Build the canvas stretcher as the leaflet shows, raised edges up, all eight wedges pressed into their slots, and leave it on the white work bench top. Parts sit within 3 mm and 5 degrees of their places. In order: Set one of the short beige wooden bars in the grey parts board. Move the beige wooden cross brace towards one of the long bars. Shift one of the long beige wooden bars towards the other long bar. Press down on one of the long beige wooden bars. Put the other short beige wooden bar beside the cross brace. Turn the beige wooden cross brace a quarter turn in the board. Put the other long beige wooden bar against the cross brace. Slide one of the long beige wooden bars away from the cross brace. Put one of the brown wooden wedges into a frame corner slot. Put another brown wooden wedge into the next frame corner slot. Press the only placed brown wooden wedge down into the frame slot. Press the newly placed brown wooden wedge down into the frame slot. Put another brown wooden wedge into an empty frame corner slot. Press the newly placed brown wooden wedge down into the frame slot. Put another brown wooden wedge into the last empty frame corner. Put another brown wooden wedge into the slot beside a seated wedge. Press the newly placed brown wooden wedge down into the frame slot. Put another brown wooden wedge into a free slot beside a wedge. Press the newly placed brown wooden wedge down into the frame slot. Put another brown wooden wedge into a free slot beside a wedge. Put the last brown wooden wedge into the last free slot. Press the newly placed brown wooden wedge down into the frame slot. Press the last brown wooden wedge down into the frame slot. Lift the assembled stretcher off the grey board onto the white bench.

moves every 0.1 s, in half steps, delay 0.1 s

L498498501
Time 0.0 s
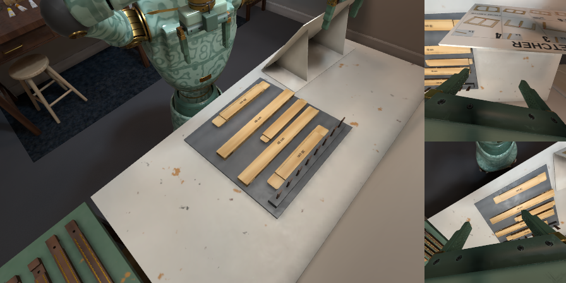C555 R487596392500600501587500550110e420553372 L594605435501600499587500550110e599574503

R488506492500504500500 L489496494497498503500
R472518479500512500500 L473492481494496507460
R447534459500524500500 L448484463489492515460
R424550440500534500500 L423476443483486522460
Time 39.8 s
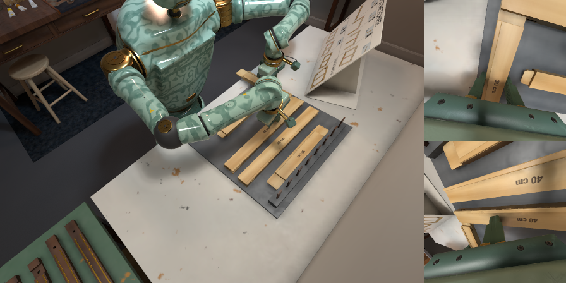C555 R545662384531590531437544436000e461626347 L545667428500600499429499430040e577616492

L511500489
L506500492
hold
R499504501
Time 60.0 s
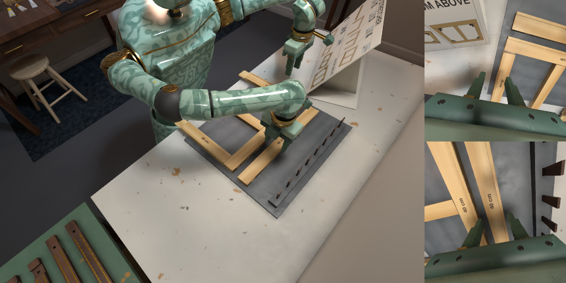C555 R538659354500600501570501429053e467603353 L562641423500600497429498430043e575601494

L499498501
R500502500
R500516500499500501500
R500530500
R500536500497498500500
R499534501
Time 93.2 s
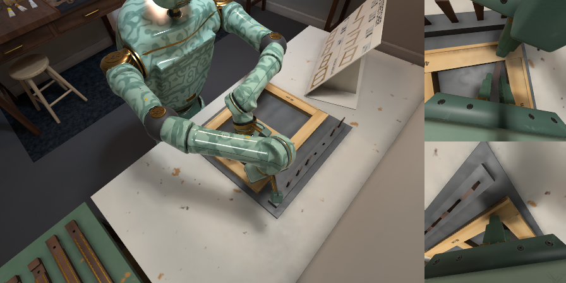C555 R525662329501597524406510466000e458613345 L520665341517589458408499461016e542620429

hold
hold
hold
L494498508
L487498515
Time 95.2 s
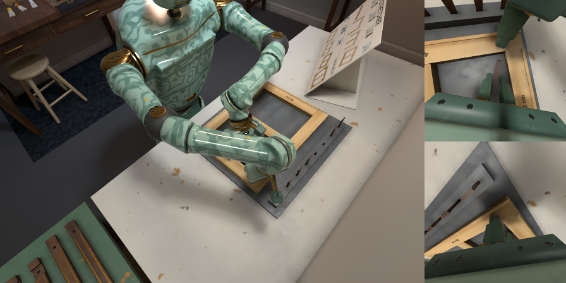C555 R525662329501597524406510466000e458613345 L517666344517589457407500462016e544620430

L500506500500500500500
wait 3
L501500499500496500500
L504496496500492500500
L506494492
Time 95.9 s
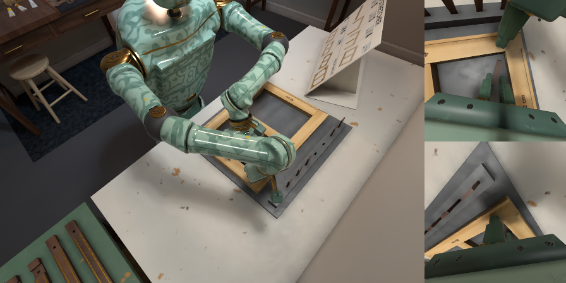C555 R525662329501597524406510466000e458613345 L517666344518588457408499461016e544620430

L504492490
L504494493
L503498494
L506500494
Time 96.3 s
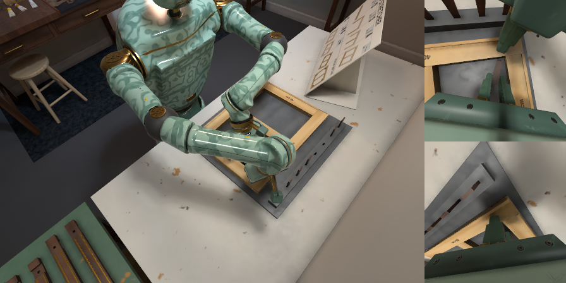C555 R525662329501597524406510466000e458613345 L519665342519589457409500459016e543619429

L507500493
L506498492
L504498490
hold
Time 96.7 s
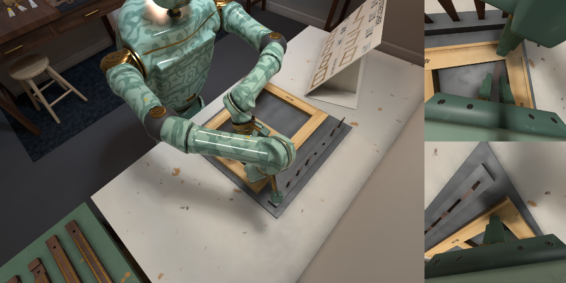C555 R525662329501597524406510466000e458613345 L520665341518589457409499459016e542620429

hold
hold
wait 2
R499492501 L501500501501498499510
R499482501 L501498501501498499505
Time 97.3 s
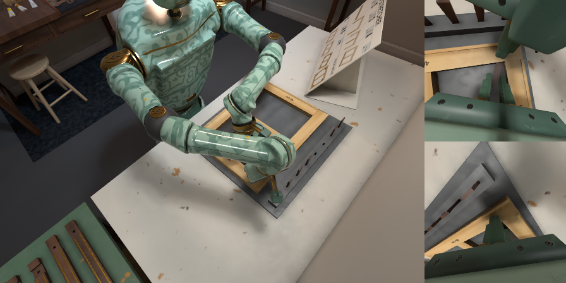C555 R525662329501597524406510466000e458613345 L520665340518589457409499459016e542620428

R499482501 L500490500500500500500
L499482501
L500474503
L500470503
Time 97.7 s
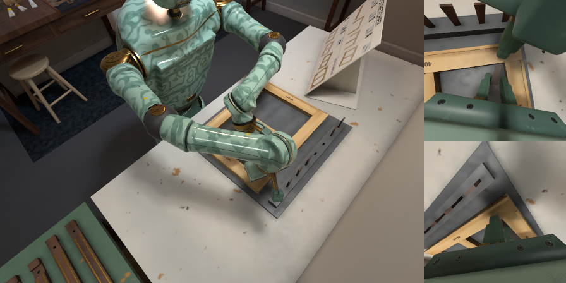C555 R525660329501597524406510466000e458612345 L520663340519589458409500459021e541618428

L506466506500498503500
R500498503500502500500 L518466513503494506500
R503498506497512503500 L544466533507484516500
R504498510494528506500 L567466552510476524479
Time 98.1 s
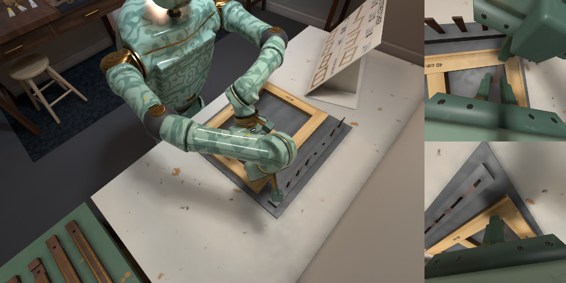C555 R525660329501597524406510467000e458612345 L522657341518589459410498457021e543615429

R508498517489550511500 L586466564512472530500
R508498523486568514540 L594470570515468533500
R510498527484580513540 L597478573518466533500
R510500527483584511540 L596486572520466531500
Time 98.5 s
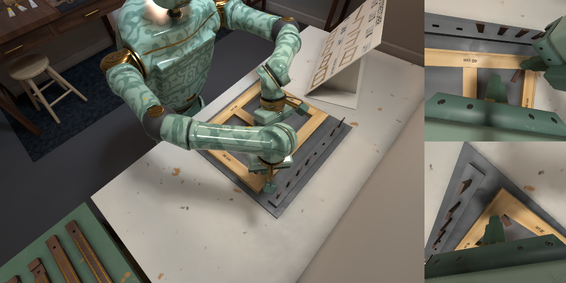C555 R526659332501599517400501499013e458612344 L539650353507595469421486440000e554611438

R511502528483584508540e504514501 L596498572521466530500
R511502528484578507535 L596512572522466528500
R507502521487562504500 L597522573524466524500
R504502513491542503500 L593526572524466524500
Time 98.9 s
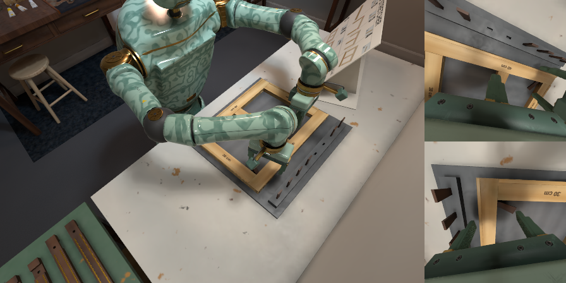C555 R529660337500600505416497555088e458614344 L559650368492598483442481421000e562611448

R501500507497522500500 L584528566524468521500
L573530554521472516500
R499498501500500500500 L545528534514482509500
L521524519507492504500
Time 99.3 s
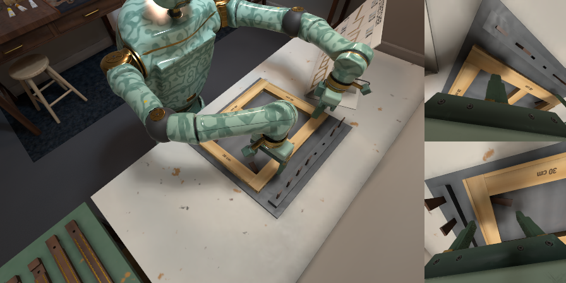C555 R529660339500600501429499570088e458614345 L577656381479598496464488408000e564611450

L507514507
hold
hold
hold
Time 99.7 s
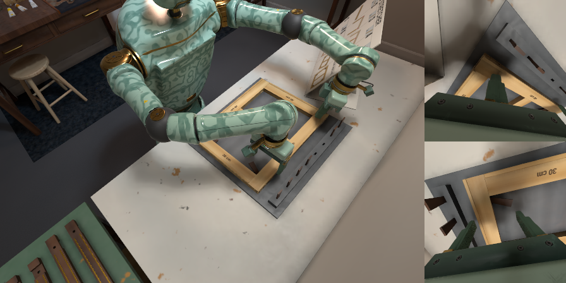C555 R529660339499600501429499570088e459614345 L580660383477597498467490406000e564613450

hold
R500500500500500500503
hold
R497504500
R496512499
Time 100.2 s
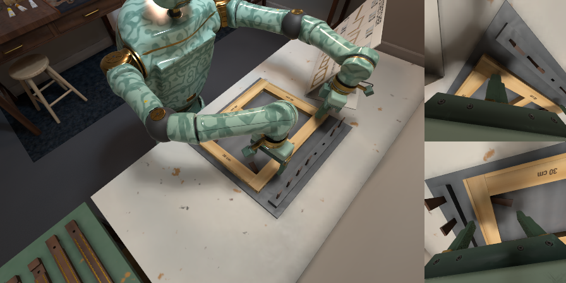C555 R529660339499600501429499570091e459614345 L580660383477597498467490406000e564613450

R494518497
R496522499501500499500
R499522501
R499520501
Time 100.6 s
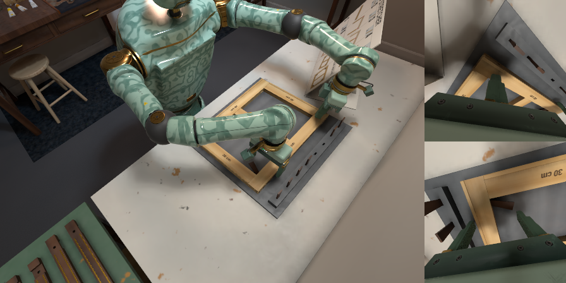C555 R529664339500600501429499570091e458617344 L580660383477597498467490406000e564613450

R499514499
R499506493
R496500487
R489500483
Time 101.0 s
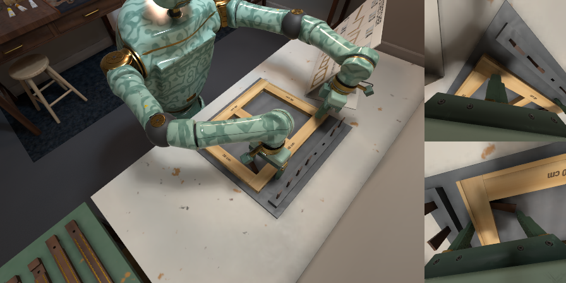C555 R529667338500600502429499570090e458619344 L580659383477597498467490406000e564613450

R483500480
R482498479
R482498479
R483496480
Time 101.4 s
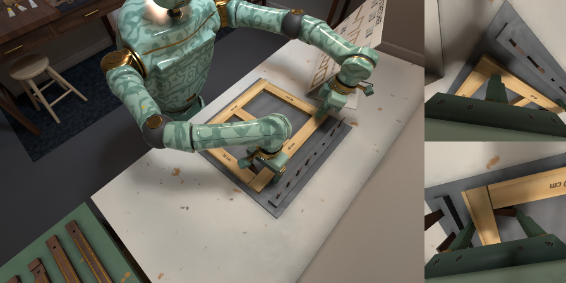C555 R526667334500600502429499570091e455618342 L580660383477597498467490406000e564613450

R487496487
R490498498
R493498504
R496498504
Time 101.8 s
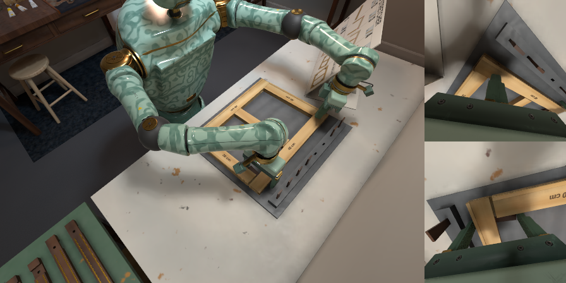C555 R523667332500600502429499570091e453618341 L580660383477597498467490406000e564613450

hold
hold
R499498501500500500491
R500498500
hold
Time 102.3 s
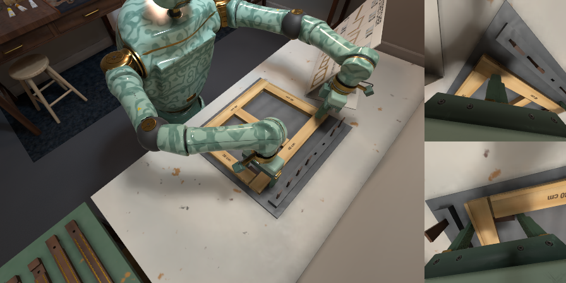C555 R523667332500600502429499570091e452618341 L580660383477597498467490406000e564613450

hold
R499498501499500499483
R499496501
hold
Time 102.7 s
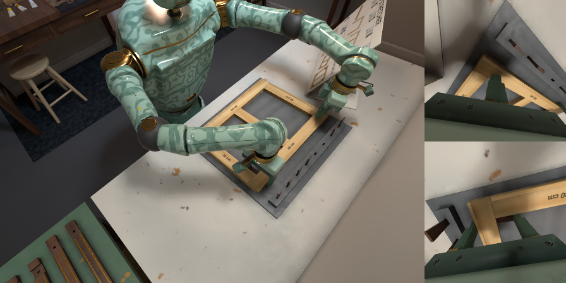C555 R523667332500600502429499570074e452618341 L580660383477597498467490406000e564613450

hold
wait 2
R500496500500500500500
hold
hold
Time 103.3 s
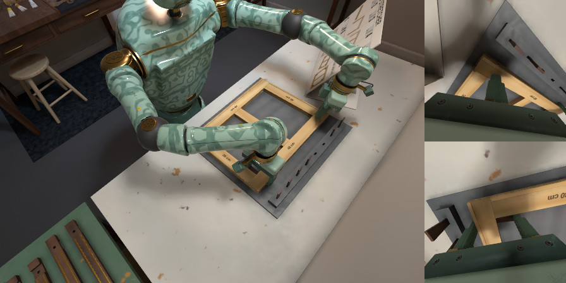C555 R523666332500600501429499570075e452618341 L580660383477597498467490406000e564613450

R499498501
hold
hold
R499498501500500500510
R499498501500500500509
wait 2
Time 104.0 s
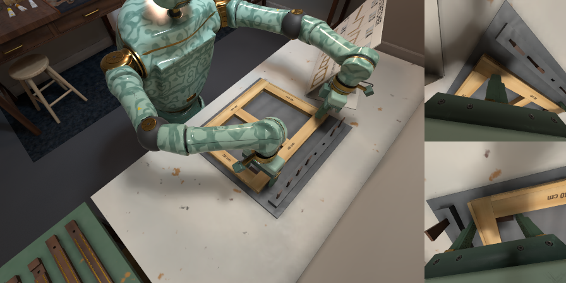C555 R523667332500600501429499570084e452618341 L580660383477597498467490406000e564613450

R499492501
R499470501
R500452500
R501450501500496500500
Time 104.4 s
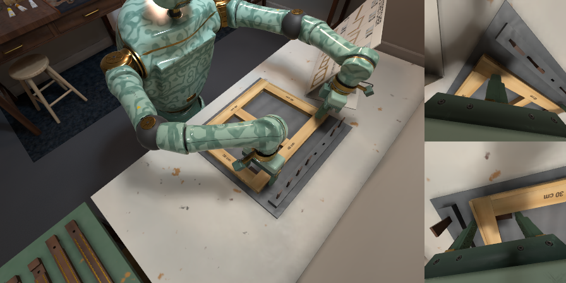C555 R523663332500600501429499570084e452617341 L580660383477597498467490406000e564613450

R503458503499484499500
R507460507497458497500
R513466510494434497500
R515474513493416496500
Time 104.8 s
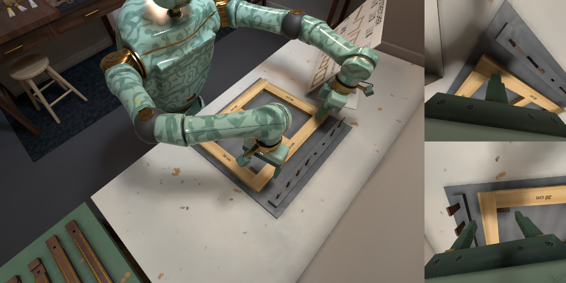C555 R524654333501600500416501554084e453610342 L580660383477597498467490406000e564613450

R518484513490408496500
R518488513490404496500
R518486513489402497460
R518486513487402498460
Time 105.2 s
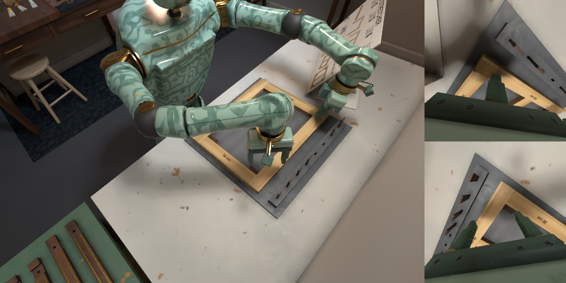C555 R528651335506600496401505490084e454606343 L580660383477597498467490406000e564613450

R518486513486402500465
R518488513484404501500
R518488513484404501500
R517486514483404503500
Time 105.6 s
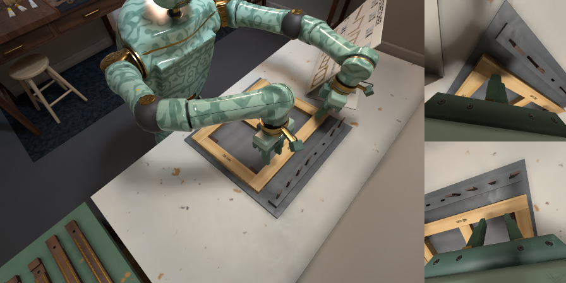C555 R532649337510599491430501428040e455603344 L580660383477597498467490406000e564613450

R517486514482404504500
R520488514480404505500e507494507
R520490514479404507500
R518496513479406507500
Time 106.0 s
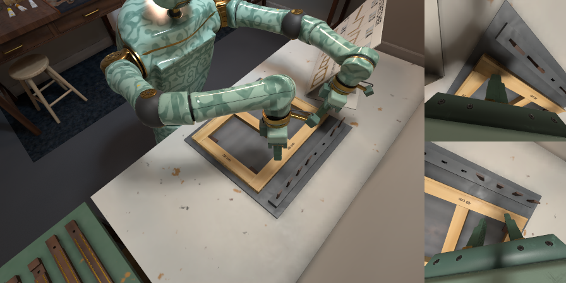C555 R536647340515598487493488401040e457600346 L580660383477597498467490406000e564613450

R518496513477406508500
R517498514476404510500
R517498514474406511500
R518500513473406512500
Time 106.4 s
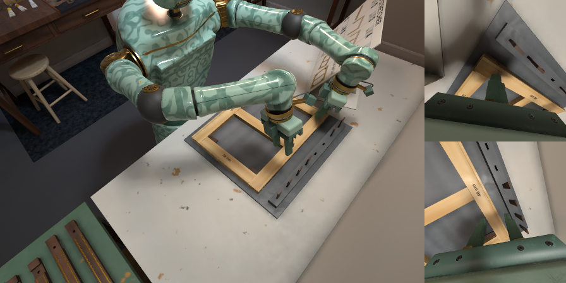C555 R540646343519596482558474423040e458598348 L580660383477597498467490406000e564613450

R518498513473408512500
R518498513472408514500
R517500514470408515500
R517500514469408517500
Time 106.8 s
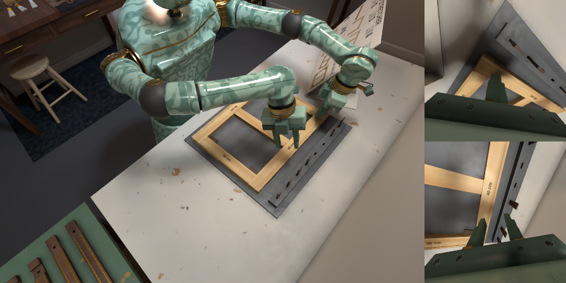C555 R544646345524594478594472481040e460596350 L580660383477597498467490406000e564613450

R518498513469408517500
R518498513467410518500
R521502510469416520500
R527508496473434515500
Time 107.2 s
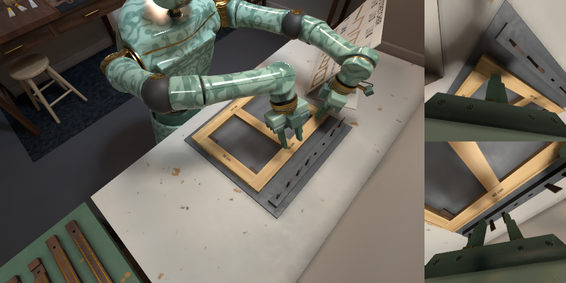C555 R548647348528592474587487548040e461594352 L580660383477597498467490406000e564613450

R531510486482456510500
R527512479491478506500
R521510482
R510504490
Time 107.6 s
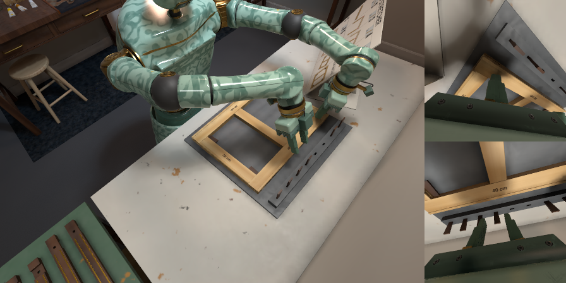C555 R554649344529591472570499571040e466595355 L580660383477597498467490406000e564613450

hold
hold
hold
hold
R503502497490500490500
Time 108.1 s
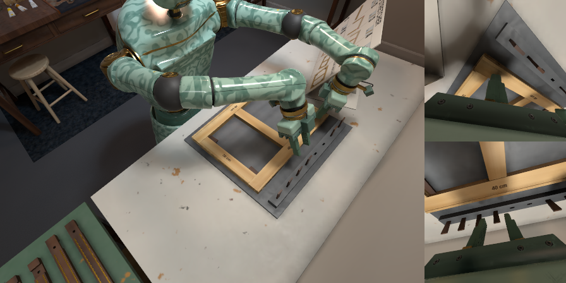C555 R555650344530591472570499571040e467596356 L580660383477597498467490406000e564613450

R507506493480500480500
R511512486466500466500e475510471
R514516483455500454500
R516518487457498453500
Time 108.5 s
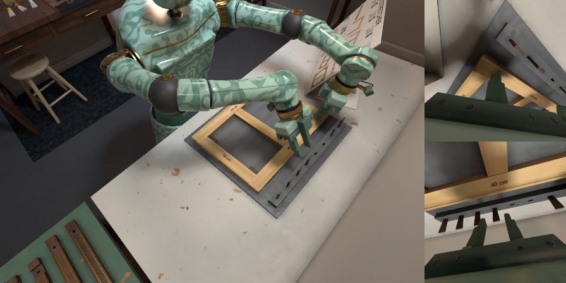C555 R557651342541582459571500571040e464597353 L580659383477597498467490406000e564613450

R516516490464498460500
R513512493478500474500
R509508494490500487500
hold
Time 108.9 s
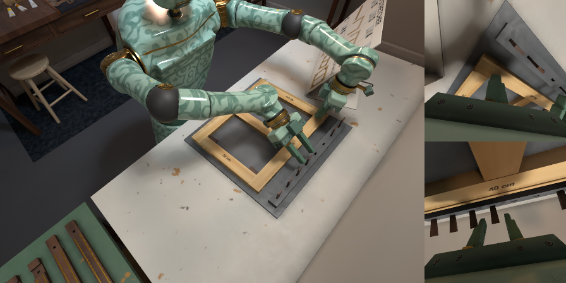C555 R560655339559556442570499571040e463601350 L580660383477597498467490406000e564613450

R499498499499500499460
R499498501
hold
hold
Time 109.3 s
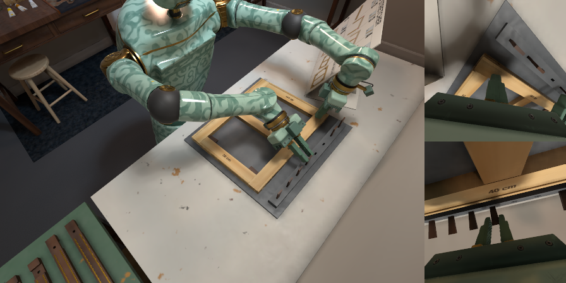C555 R560656338561553441570499571017e463602350 L580660383477597498467490406000e564613450

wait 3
R500488500
R499476501
R494462506510506496500
R491456511521514487500
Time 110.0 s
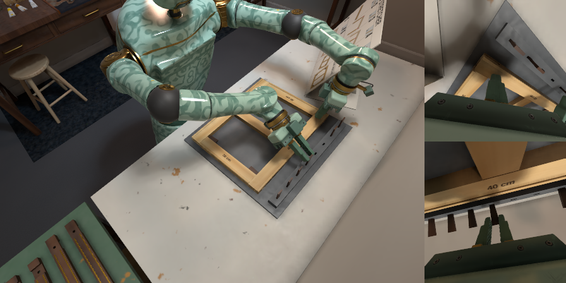C555 R560654338560553441570499571017e463600350 L580660383477597498467490406000e564613450

R484466521540528478500
R477482531557540469500
R474490537568548464500
R473492538570552462500
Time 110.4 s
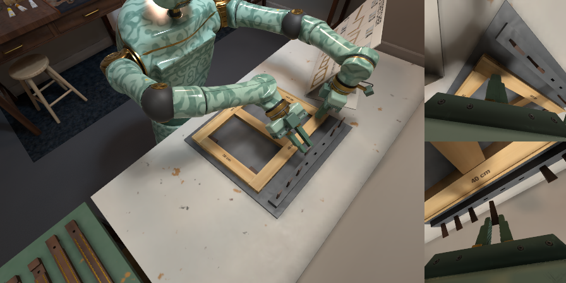C555 R557647343558560445580470553017e460599349 L580660383477597498467490406000e564613450

R471492539570556465500
R473494541568560467500
R476494541568562470500
R478496544567562471500
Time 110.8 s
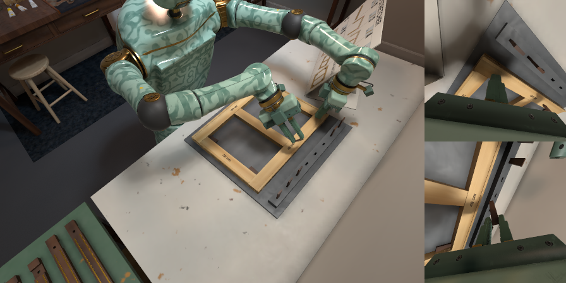C555 R552646351555570455577436496017e457603345 L580660383477597498467490406000e564613450

R491502554565564475500e515518507
R506510567564566477500e531518520
R523520578564570479500e548516534
R532524584562570481500e556522543
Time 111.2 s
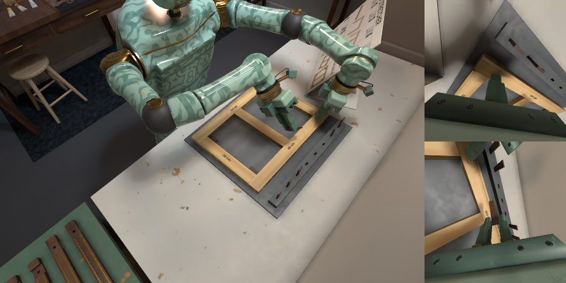C555 R550646362551579465547441435017e460607346 L580659383477597498467490406000e564613450

R536526588561572482500e555518547
R536526588560572484500e553522551
R533528585555570488500e549526553
R529530575550564491500e543526550
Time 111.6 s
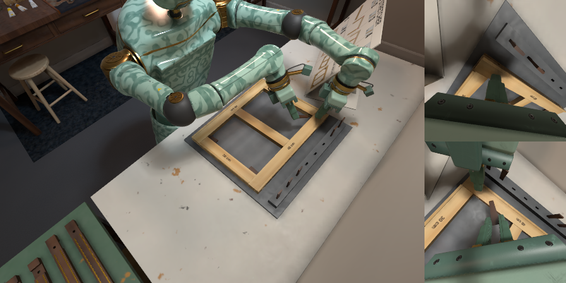C555 R558652379546586476498474403017e471611356 L580660383477597498467490406000e564613450

R521538553534546495500e528526534
R511542528518524496500
R503538511507510499500
R500526503
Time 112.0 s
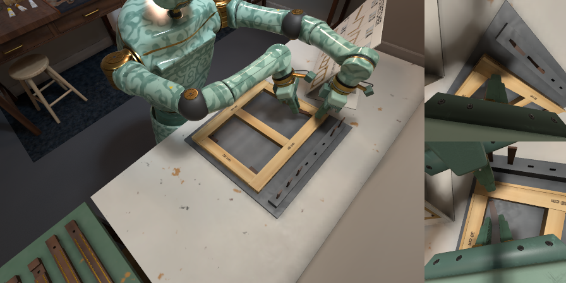C555 R563660391542589484464500407017e478617364 L580660383477597498467490406000e564613450

R499514501
hold
hold
hold
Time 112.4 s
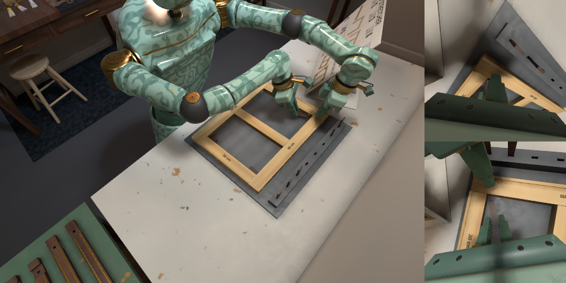C555 R563664391542589484463501407017e478620364 L580660383477597498467490406000e564613450

hold
R500506497501502499500 L496508501
R500512494501504499500 L496516501
R499512496500504500500e500494500 L497518500
R500506497e503486503 L499510501
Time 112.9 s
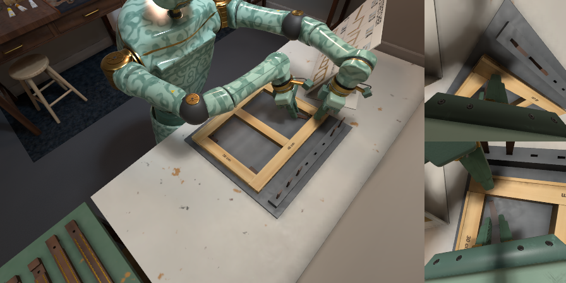C555 R563665390542589484461502408017e478621364 L580662383477597498467490406000e564614450

R501500499 L499504501
R506500497
R504496499
R504492499
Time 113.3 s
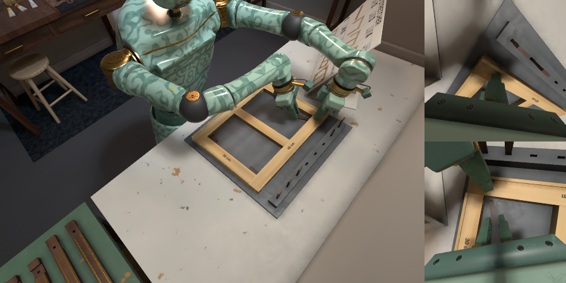C555 R564666389542589483461501408017e478619364 L580662383477597498467490406000e564615450

hold
R504498496
R506498494
R509498494
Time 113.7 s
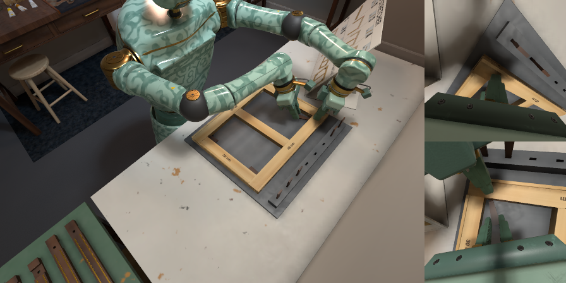C555 R564665389542589483460501408017e478619364 L580662383477597498467490406000e564615450

R510498496
R510500496
R506500497
hold
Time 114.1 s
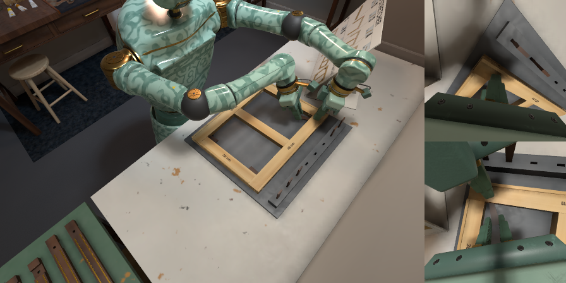C555 R566665388542589483461501408017e479619366 L580662383477597498467490406000e564615450

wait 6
R500498497
hold
hold
R500500497500502500510 L500494500
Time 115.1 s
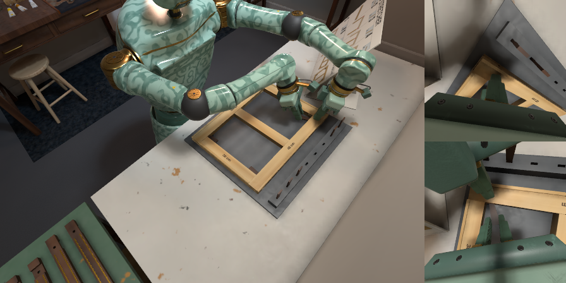C555 R567665388542589484461502408017e479619366 L580662383477597498467490406000e564615450

R500498497500502500505 L500484500
R499490501 L499482501
R497482503
R499476501 L499498501
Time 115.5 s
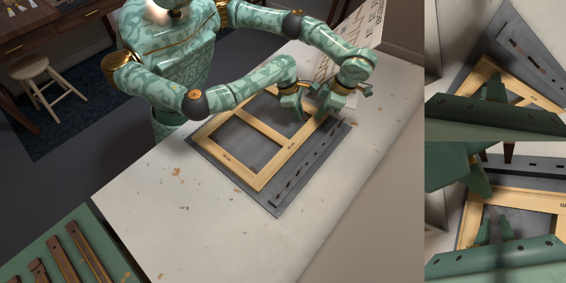C555 R567664387542589483460502408022e479618365 L580660383477597498467490406000e564613450

R499470499
R496462496497496500500
R492460489494490503500
R481456460484472507500 L494498500503488497500
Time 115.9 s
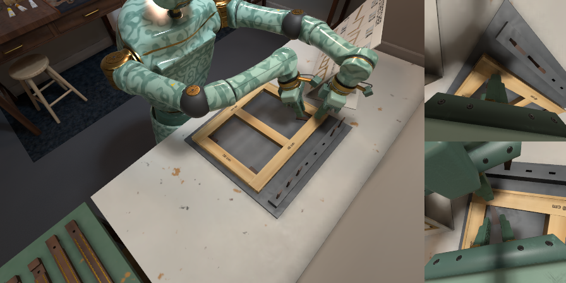C555 R566658387542589483461501408022e479615365 L580660383477597498467490406000e564613450

R465458430476454513519 L490498496507472496500
R453462406469438517500 L482496493511450492500e501508501
R446470396463430519500 L476494490514432486540e503510503
R446476396462426521500 L473496490514420483540
